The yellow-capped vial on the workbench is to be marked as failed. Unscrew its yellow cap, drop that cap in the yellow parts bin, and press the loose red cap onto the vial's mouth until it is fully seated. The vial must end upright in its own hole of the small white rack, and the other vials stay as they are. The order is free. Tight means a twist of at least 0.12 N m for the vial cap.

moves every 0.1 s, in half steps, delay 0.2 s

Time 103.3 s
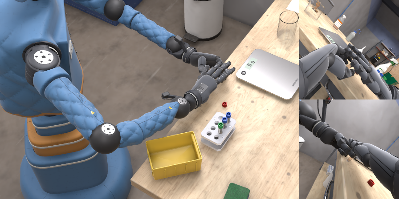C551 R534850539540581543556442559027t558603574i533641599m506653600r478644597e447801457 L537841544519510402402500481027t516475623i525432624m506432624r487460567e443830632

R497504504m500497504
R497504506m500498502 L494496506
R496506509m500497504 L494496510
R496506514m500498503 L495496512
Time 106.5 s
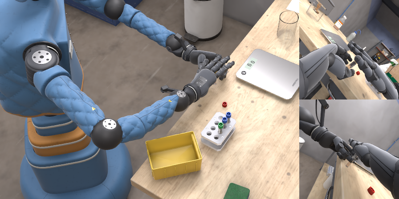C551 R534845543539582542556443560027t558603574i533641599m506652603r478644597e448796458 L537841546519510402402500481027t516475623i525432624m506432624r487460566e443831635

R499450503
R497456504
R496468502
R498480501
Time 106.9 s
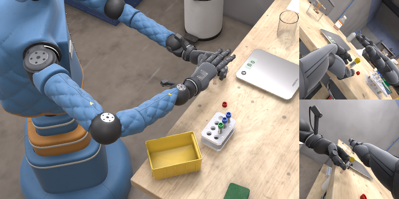C551 R534835543539582542556442560027t558603574i533641599m506653601r478644597e449787457 L537841546519509402402500481027t516475623i525432624m506432624r487460566e443831635

hold
hold
R497488506497506504500
R498476508496512509500
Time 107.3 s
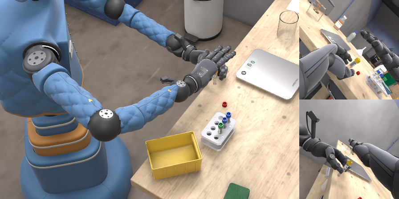C551 R534833543539582542556443560027t558603574i533641599m506653601r478644597e449785457 L537841546519510402402500481027t516475623i525432624m506432624r487460566e443831635

R499466507493518513500
R500460504491522516500
R500456504490524519500
R502456504490524519500e506394558
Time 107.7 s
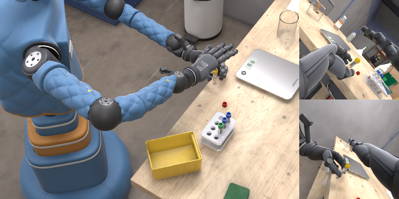C551 R534827544536587534568451554027t558603574i533641599m506653601r478644597e451770462 L537841546519509402402500481027t516475623i525432624m506432624r487460566e443831635

R502458504489524517500e503420551
R502462504491522516500e501446540
R498470505492518514500e504464532
R498478505494512510500e504472528
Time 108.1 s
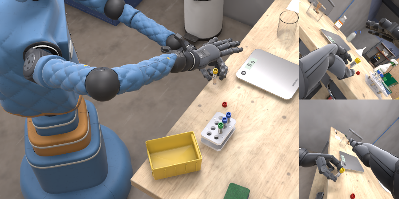C551 R535819544528593522583465543027t558603574i533641599m506653601r478644597e451752471 L537841546519509402402500481027t516475623i525432624m506432624r487460566e443831635

R497486504498506505500e502484517
Re504498507
hold
hold
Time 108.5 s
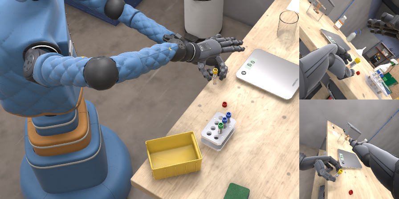C551 R535816544525595518587470539027t558603574i533641599m506653601r478644597e450748474 L537841546519509402402500481027t516475623i525432624m506432624r487460566e443831635

hold
hold
R495498503
hold
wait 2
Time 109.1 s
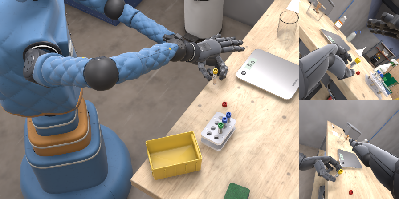C551 R534816544525595518587470539027t558603574i533641599m506653601r478644597e450749474 L537841546519510402402500481027t516475623i525432624m506432624r487460566e443831635

Rt501499500i500502498
Rt515486508i499495505m500496505r501495505
Rt522459526i498485514m500483514r504465521
Rt506430541i497476519m500471519r508418512
Rt466413541i497475516m500463516r508407470
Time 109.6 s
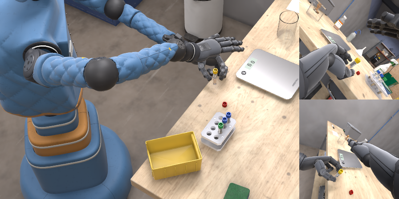C551 R534816544525595518587470539036t573588584i532635605m506646608r479632607e450749474 L537841546519510402402500481027t516475623i525432624m506432624r487460566e443831635

Rt443425523m500475509r504439451
Rt455453505i499489505m500485503
Rt478477497m500494501
Rt489491498r500500494
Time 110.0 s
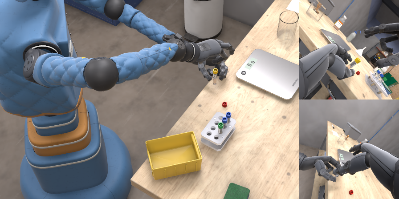C551 R534816544525595518587470539096t528496624i529610622m506610624r487540573e450749474 L537841546519510402402500481027t516475623i525432624m506432624r487460566e443831635

Rt493497499
hold
R497496504498502501500t498504501i499490502m500495500
R497494504497508504500t499510502i499485502m500490500e508496514
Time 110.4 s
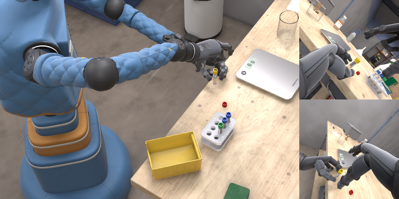C551 R534816544525595518587470539096t517487622i529607623m506607625r487540567e450749474 L537841546519510402402500481027t516475623i525432624m506432624r487460566e443831635

R500492504497516506500t500514502i499485501m500488500e510496518
R503490505495522512500t500512501i499489500m500488500e512494523
R504486507494526515500i499489500m500488500e517496527
R504486507492530515500i499489500m500488500e519498531
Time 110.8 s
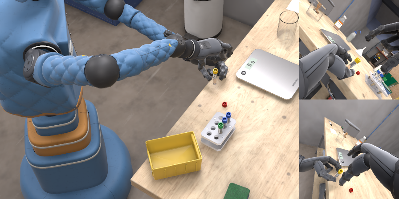C551 R535815544521597514592476530075t517500625i527589625m506594625r487540567e452747477 L537841546519510402402500481027t516475623i525432624m506432624r487460566e443831635

R503486505492532515500t500504498i499489500m500488500e523502533
R504486507493532517500t500508499i500495500m500488500e524504535
R506486506495532516500t500510500i500495500m500495500e525506539
R506488506494530515500t500512500m500495500e525510539
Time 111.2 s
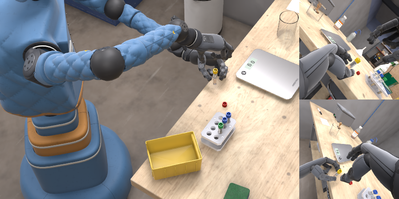C551 R536813545511599505599489508054t517507624i526576625m506578625r487540567e456747483 L537841546519510402402500481027t516475623i525432624m506432624r487460566e443831634

R503490505493532513500t500505500i500496499m500497499e525512539
R500496504494534510500t500499500i500499500m500499500e525514537
R499500503497534506500t500503500m500499500e524518532
R499508503499536503500t500508499i500497500m500497500
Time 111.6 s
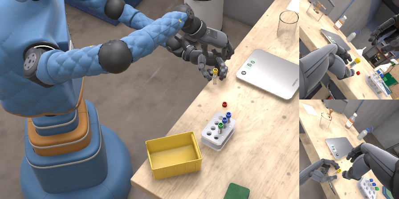C551 R537812545502600500599498487041t517516624i526572624m506574624r487540567e459748489 L537841546519510402402500481027t516475623i525432624m506432624r487460566e443831634

R498512501500536500500t500501500i500501500m500499500
R498512501499536498500t500501500i500501500m500501500e517514532
R498512501499536498500e519520531
R499512503500536500500e522526531
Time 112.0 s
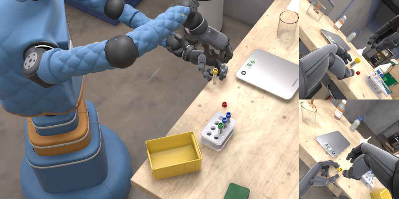C551 R537814546500600500592500461037t517519623i526572625m506572624r487540567e463750495 L537841546519510402402500481027t516475623i525432624m506432624r487460566e443831634

R498510501500536500500t500501500
R496512502500534500500
R496512502499534498500
R498510501497532499500
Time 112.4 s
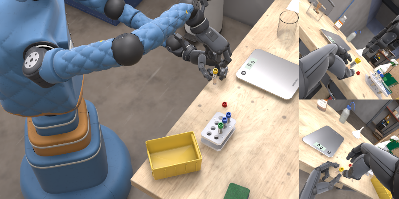C551 R538817545500600500578500437038t517520623i526573625m506574624r487540567e467754501 L537841546519510402402500481027t516475623i525432624m506432624r487460566e443831634

R498506501498526501500
R498504501500518500500
R496502500500512500500
hold
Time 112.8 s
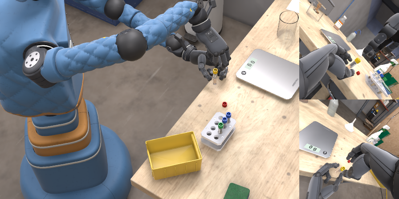C551 R538820546500600500561500421037t517520623i526573625m506574624r487540567e469757508 L537841546519510402402500481027t516475623i525432624m506432624r487460566e443831634

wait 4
R498496501
R500496500
hold
hold
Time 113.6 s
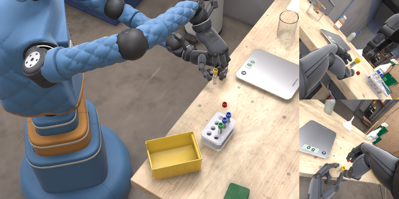C551 R538820545500600499559500419037t517520623i526573625m506574624r487540567e469757509 L537841546519510402402500481027t516475623i525432624m506432624r487460566e443831634

hold
R494514501
R494530501502500499500
R496536500e507516505
R496530502
